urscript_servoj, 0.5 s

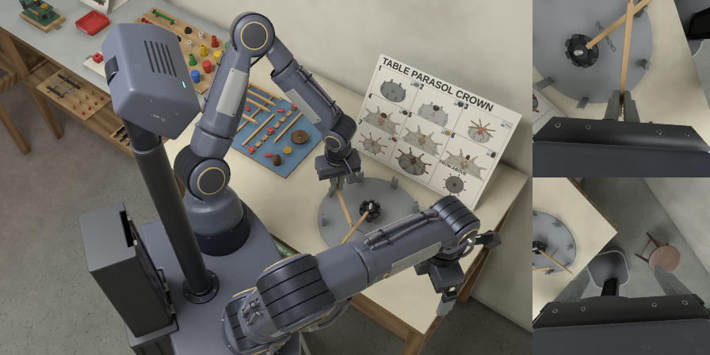R joints 1 8 6 100 -21 75 19, 404 -261 331, 0 0 -100, -15 -99 0, 110. L joints 11 37 22 117 -51 45 -48, 401 167 114, 0 1 -100, -99 13 0, 7. Torso joints 588. Base. Camera 3 -648 1364, 15 59 -80, 94 -34 -8
servoj([0.0209, 0.1321, 0.1020, 1.7393, -0.3725, 1.3160, 0.3370]) # right
rq_move(0) # right
servoj([0.1948, 0.6376, 0.3879, 2.0340, -0.8937, 0.7850, -0.8396]) # left
rq_move(239) # left
set_torso([0.588])
set_base([0.000, 0.000, 0.0000])

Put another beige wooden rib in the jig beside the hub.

servoj([0.0210, 0.1308, 0.1020, 1.7401, -0.3714, 1.3165, 0.3365]) # right
servoj([-0.0496, 0.9242, 0.4023, 1.7290, -0.8953, 0.8934, -0.7893]) # left
rq_move(255) # left
